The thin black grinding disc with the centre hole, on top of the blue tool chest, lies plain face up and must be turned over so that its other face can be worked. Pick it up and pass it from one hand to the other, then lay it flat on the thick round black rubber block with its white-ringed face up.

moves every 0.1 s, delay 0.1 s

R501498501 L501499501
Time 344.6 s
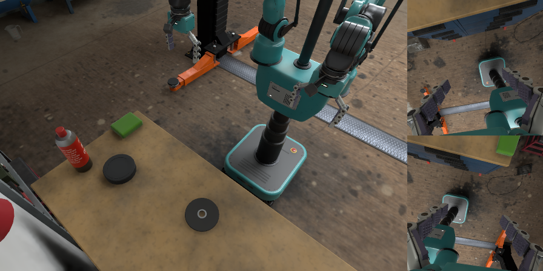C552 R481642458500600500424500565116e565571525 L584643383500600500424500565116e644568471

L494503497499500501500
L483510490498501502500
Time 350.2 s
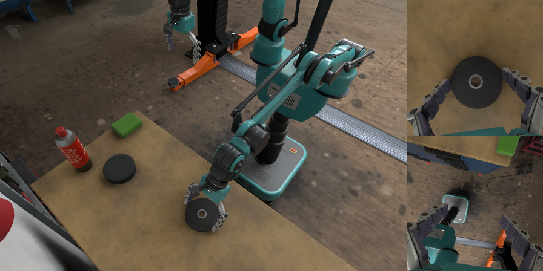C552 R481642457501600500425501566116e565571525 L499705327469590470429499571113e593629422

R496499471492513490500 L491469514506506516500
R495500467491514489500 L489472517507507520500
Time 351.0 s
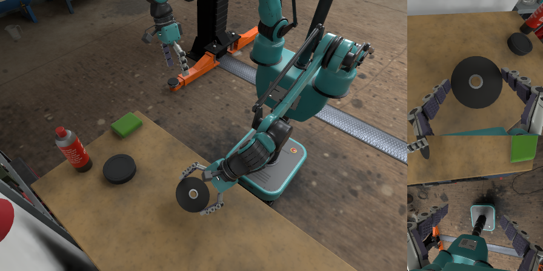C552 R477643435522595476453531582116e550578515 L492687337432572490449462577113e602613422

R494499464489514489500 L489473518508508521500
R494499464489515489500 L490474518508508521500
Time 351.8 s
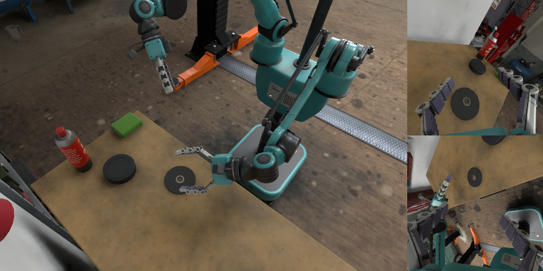C552 R473644410532578447494558581116e540586508 L483670349406531515489432573101e604615419

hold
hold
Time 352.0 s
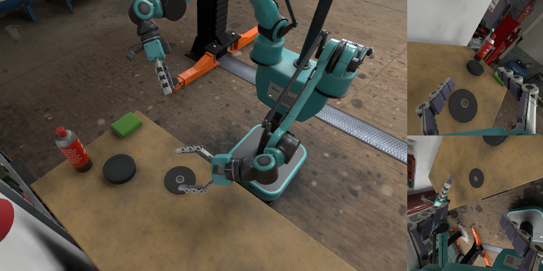C552 R473644409532578446495559581116e540586507 L483670349406529516491432572101e604616419

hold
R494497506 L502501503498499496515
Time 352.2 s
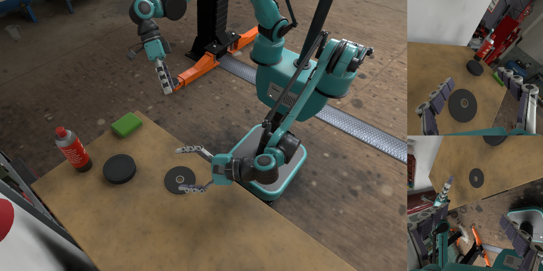C552 R473644409532578446495559581116e540586507 L483670349406529516491432572101e604616419

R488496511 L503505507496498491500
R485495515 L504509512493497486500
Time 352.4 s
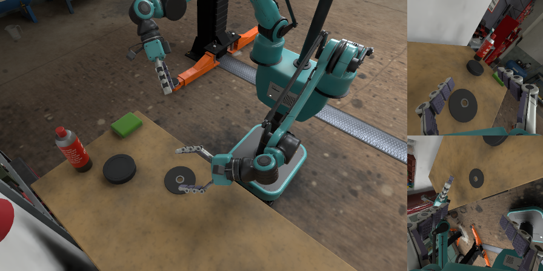C552 R472644409532578446495559581116e539587507 L483670349406530516491432573101e604615419

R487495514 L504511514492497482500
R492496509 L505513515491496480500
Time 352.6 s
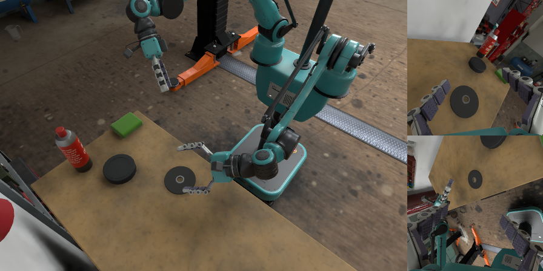C552 R469644412532578446495559581116e538587508 L484672351408538513484436575116e604612421

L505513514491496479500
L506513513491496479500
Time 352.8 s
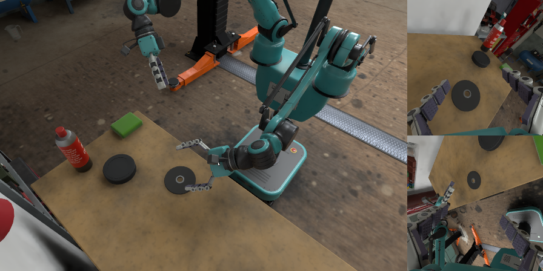C552 R467643414532578446495559581116e537588508 L484674354413549509475442578116e604608425

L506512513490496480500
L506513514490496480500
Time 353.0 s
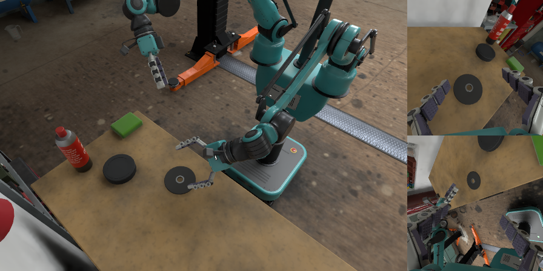C552 R467643414532578446495559581116e537588508 L486678356422562502464452580116e603603430

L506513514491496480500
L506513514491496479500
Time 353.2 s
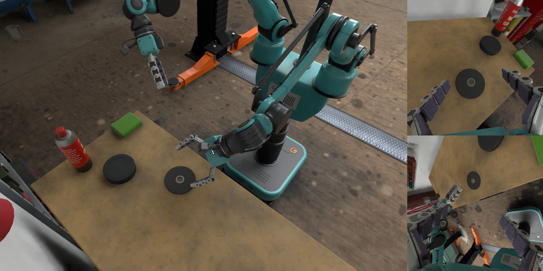C552 R467643414532578446495559581116e537588508 L486680358428569498459459582116e603602432

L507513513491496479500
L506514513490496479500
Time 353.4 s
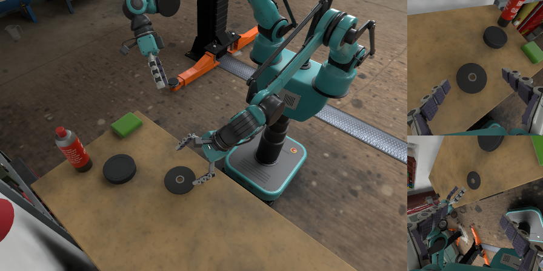C552 R467643414532578446495559581116e537588508 L487682361437577493453469583116e601601435

L505517512491497480500
L500527509492497482500
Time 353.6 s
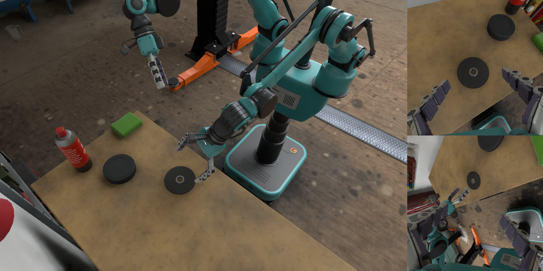C552 R467643414532578446495559581116e537588508 L488686363450585485446483583116e598601438

L496537504493497485500
R502499500 L494537499495498490500
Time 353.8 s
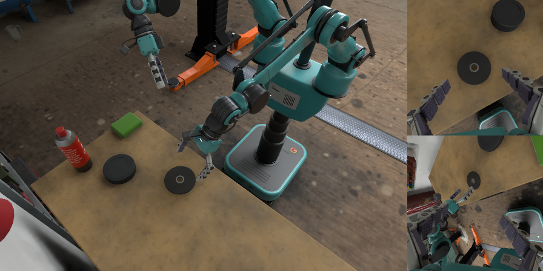C552 R467643414532578446495559581116e537588508 L488689365458589481444491583116e596602439

L494529497
L497516497
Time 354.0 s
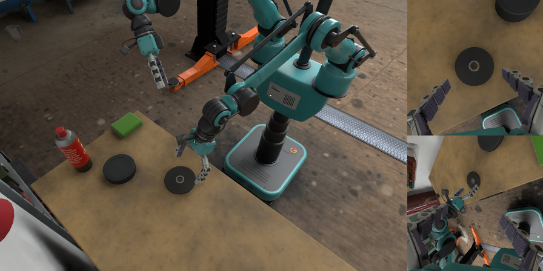C552 R467643414532578446495559581116e537588508 L487697365465591477443498582116e592607439

hold
L501500500500500500500
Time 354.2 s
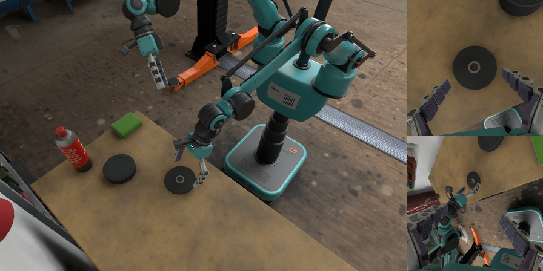C552 R467643414532578446495559581116e537588508 L486701364466591477443500582116e590610438

L501499501
hold
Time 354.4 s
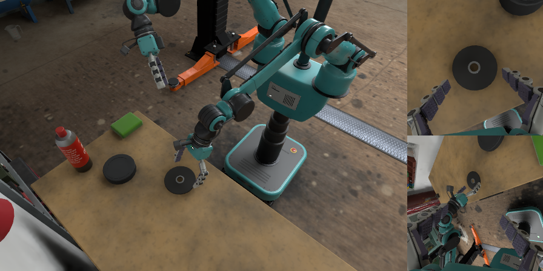C552 R467643414532578446495559581116e537588508 L486701364466591477443500582116e590611438

hold
hold
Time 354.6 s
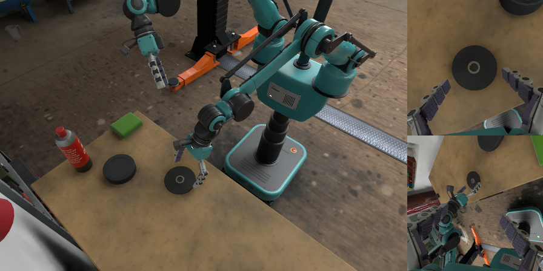C552 R467643414532578446495559581116e537588508 L485702364467591477443500582116e590611438

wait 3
R503497500 L502498499
R503496500
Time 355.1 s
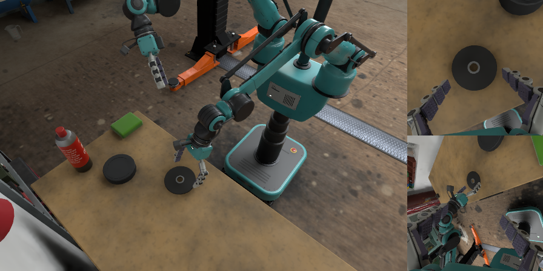C552 R467643414532578446495559581116e537588508 L485702364467591477443500582116e590611438

hold
hold
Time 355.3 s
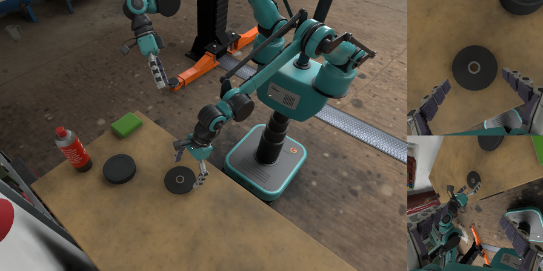C552 R467643414532578446495559581116e537588509 L486702364467591477443500582116e590611438

R502498500
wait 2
L499502499
L495509497
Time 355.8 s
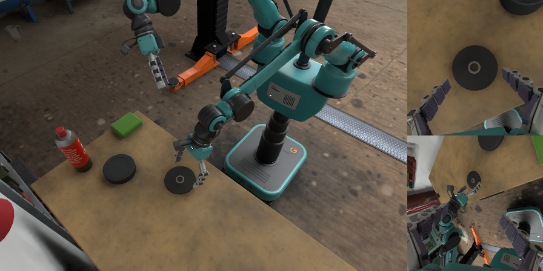C552 R467643414532578446495559581116e537588509 L486702364467591477443500582116e590611438

L491513494500499500500
L488512492
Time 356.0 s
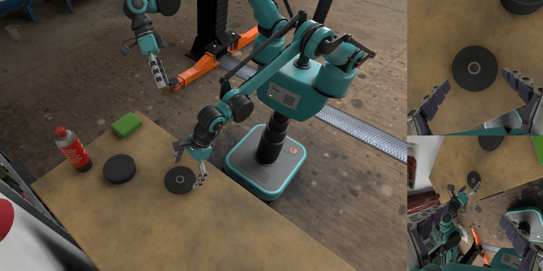C552 R468643414532578446495559581116e537588509 L485703363467591477443500582116e589612437

L487507490
L487502490
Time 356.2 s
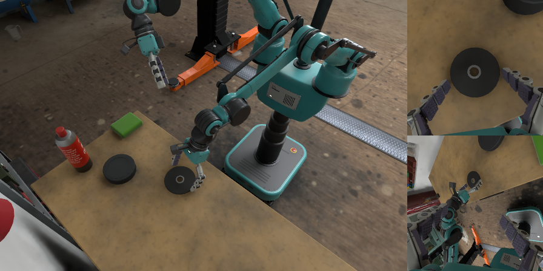C552 R467643414532578446495559581116e537588509 L482706362467591476442500581116e587617436

L491499493
L496498496
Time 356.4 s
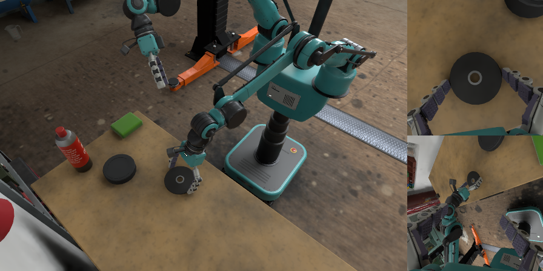C552 R467643414532578446495559581116e537588509 L480707360467591477442500581116e585621435

hold
L501498500500500500485
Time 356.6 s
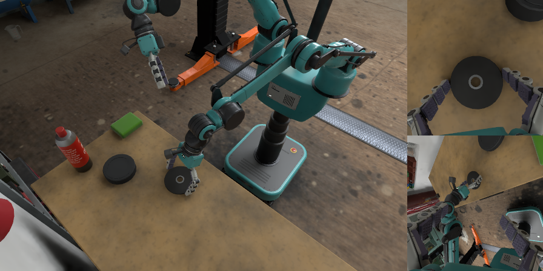C552 R467643414532578446495559581116e537587509 L478707359467591476442500581116e585623434

hold
hold
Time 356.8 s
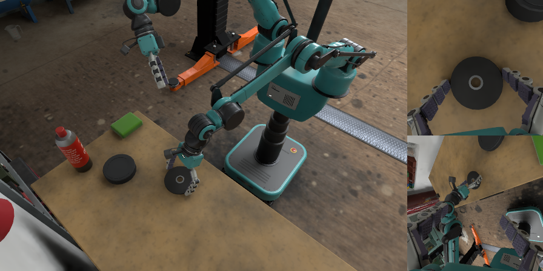C552 R468643414532578446495559581116e537588509 L478707359467591476442500581115e584623434

hold
hold
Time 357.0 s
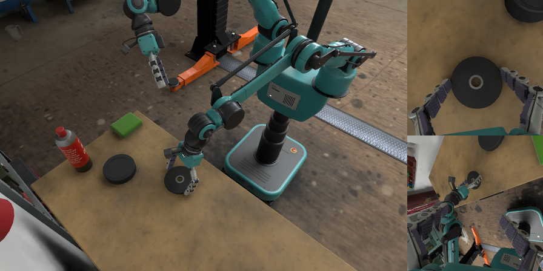C552 R468642414532578446495559581116e537588509 L478706359467592477442500581110e585623434

hold
hold
R501499498500501499500 L500489500501501502500
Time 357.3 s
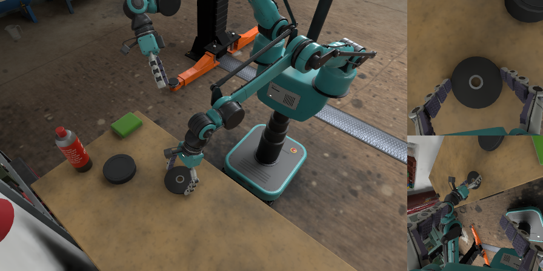C552 R468643414532578446495559581116e537588508 L478706359467592477442500581110e585623434

R499500496500502498500 L499478501502501505500
R498501494499503497500 L497471504505502511500
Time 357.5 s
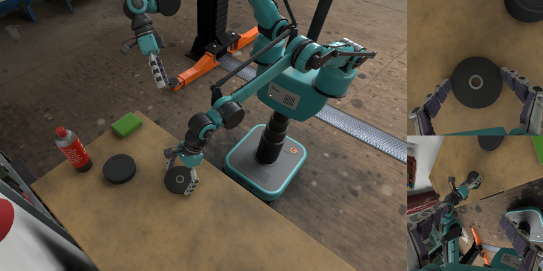C552 R467643414532578446495559581116e537588508 L478706359467591477442500581110e585623434

R498501493498505496500 L495472507508503515500
R497503491498506495500 L494476508510505518500
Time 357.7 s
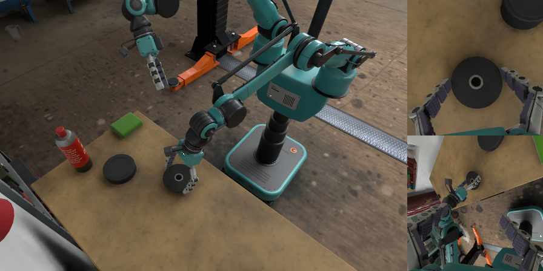C552 R467643412533576444498559581116e536589508 L477700360460590481443492582110e588617434

R495504489498507495500 L494478507511505519500
R494505487497507494500 L493479507511505520500
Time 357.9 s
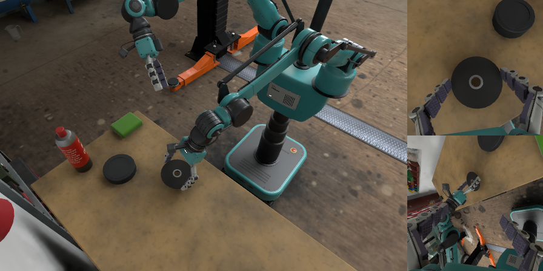C552 R466644411533575443502560580116e535589507 L476697361453587485446484583110e589616434

R493505487497507494500 L493479507511504520500
R494504488497507494500 L493478507511504520500
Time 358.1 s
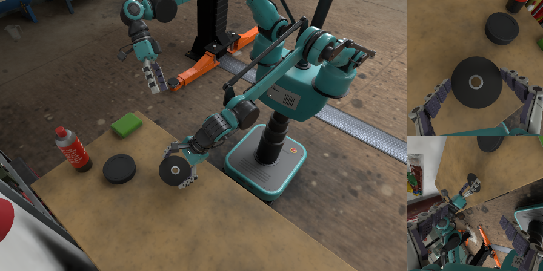C552 R464645408533573440509561579116e533592506 L474693363440580494453470583110e592613432

R494504489498507494500 L493478507511505520500
R495504488497507494500 L493478507511505520500
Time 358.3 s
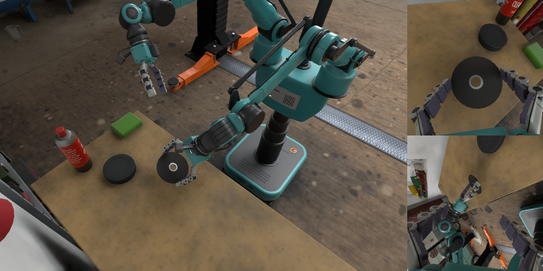C552 R463646406533570437515562577116e532593505 L473689364431572501459459581110e594613430

R494504488497507494500 L493479507511505520500
R494504487497507494500 L494479508511505520500
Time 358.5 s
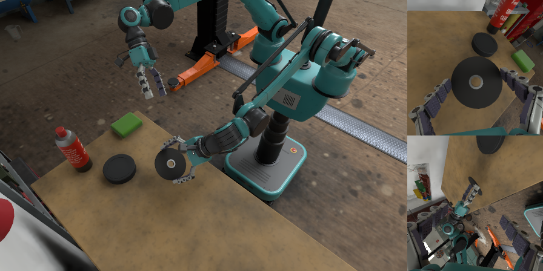C552 R462648404533568435521562575116e530595505 L471686365423563508467449580110e595613429

R494504488498507494500 L494478508511505520500
R494504488498507494500 L494478508511504520500
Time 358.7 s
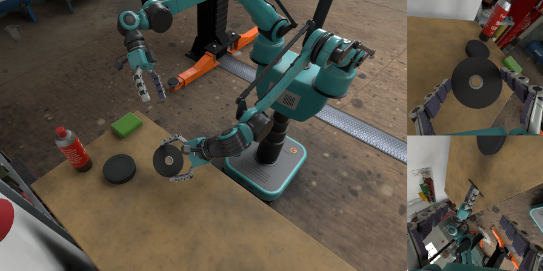C552 R460649402533566432526563573116e529597504 L469682367416552514476441577110e596615427

R494505488497507494500 L494478507511504520500
R494505488497507494500 L494478507511504520500
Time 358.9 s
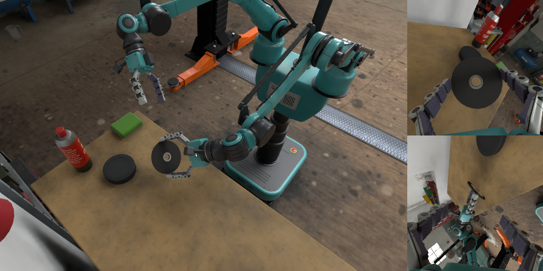C552 R459649400533564431531562572116e528597503 L469680368412544518483435574110e596616426

R494505487497507494500 L494478507511505520500
R495505486498508494500 L494478507511505520500
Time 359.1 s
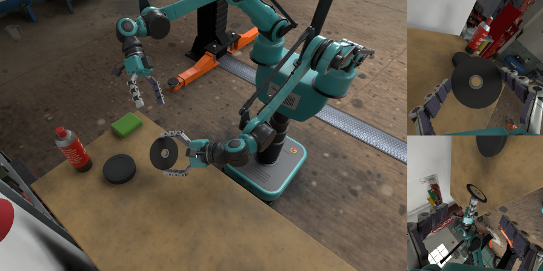C552 R458651398532562428536562569116e527599503 L467676369408532523493429570110e596618425

R497505484498508494500 L494479507510505520500
R500507481498507495500 L494479507510504520500
